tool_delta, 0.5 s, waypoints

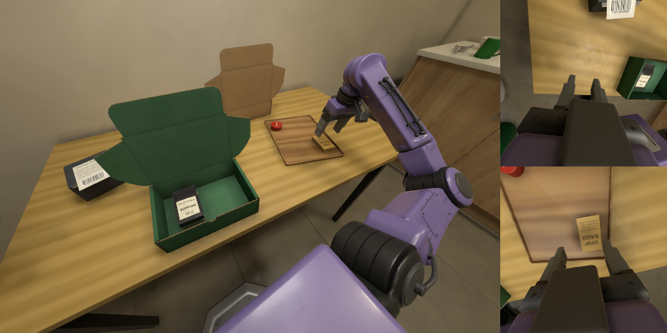R 286 360 512, -6 99 16, 95 1 31, 71. L -453 269 109, 11 96 24, 88 -21 43, 32. Base. Head -33 47. Camera 450, 0 74 68, 100 0 0

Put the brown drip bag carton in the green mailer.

R505516506499501501500 L500500500 B500500500
